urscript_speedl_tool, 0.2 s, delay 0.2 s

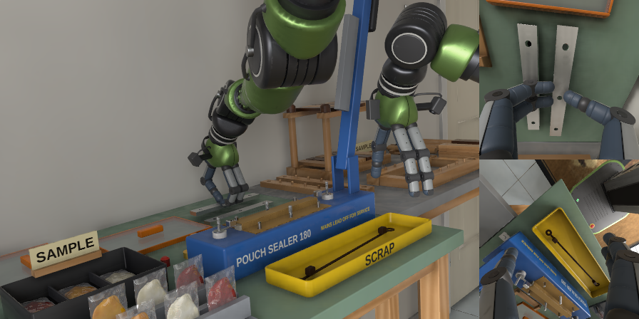R 244 190 807, 0 100 0, 20 0 -98, 126, tips 0 -75 145, 12 74 146, -12 74 146. L -58 274 1051, -3 100 3, -66 -4 75, 12, tips 0 15 128, 12 -15 130, -12 -15 131. Base. Camera 292, -1 17 99, 100 9 0

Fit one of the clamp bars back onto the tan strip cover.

speedl(in_tool([0.000, 0.000, 0.000, 0.00, 0.00, 0.00]), a=5) # right
rq_move(1) # right
set_thumb([0.000, 0.000, 0.000]) # right
set_index([0.000, 0.000, 0.000]) # right
set_middle([0.000, 0.000, 0.000]) # right
speedl(in_tool([0.002, 0.001, -0.018, 0.00, 0.00, 0.00]), a=5) # left
rq_move(255) # left
set_thumb([0.000, -0.005, -0.005]) # left
set_index([0.000, 0.005, -0.005]) # left
set_middle([0.000, 0.005, -0.005]) # left
set_base([0.000, 0.000, 0.00])
